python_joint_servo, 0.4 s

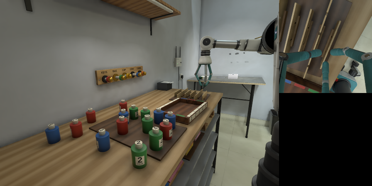R joints 37 88 -24 109 -90 98 23, 410 -438 109, 0 0 -100, -100 5 0, 23, tips 0 -16 199, 16 10 199, -16 10 199. Torso joints 278. Base. Camera 104 604 303, 65 -72 -23, -75 -66 -5
arm.servo_j([0.642, 1.531, -0.418, 1.903, -1.563, 1.702, 0.403])
arm.gripper.move(0.023)
arm.move_thumb(0.000, -0.016, 0.199)
arm.move_index(0.016, 0.010, 0.199)
arm.move_middle(-0.016, 0.010, 0.199)
torso.move(0.278)
base.move(0.000, 0.000, 0.000)

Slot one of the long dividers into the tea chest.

arm.servo_j([0.658, 1.415, -0.438, 1.831, -1.675, 1.724, 0.221])
arm.gripper.move(0.022)
arm.move_thumb(0.000, -0.017, 0.200)
arm.move_index(0.015, 0.009, 0.200)
arm.move_middle(-0.014, 0.009, 0.200)
